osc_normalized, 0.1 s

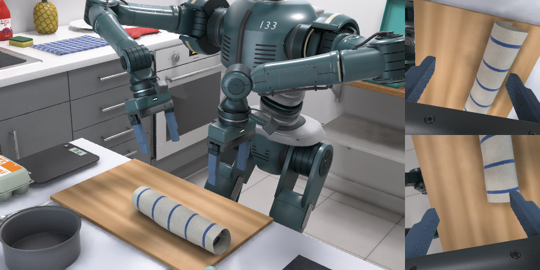R 436 -16 172, -1 38 -93, 100 0 -1, 90. L 436 196 170, 1 -5 -100, 100 0 1, 90. Base. Camera 1241 810 692, -70 -60 -40, -66 75 3

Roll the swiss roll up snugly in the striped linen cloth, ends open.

done
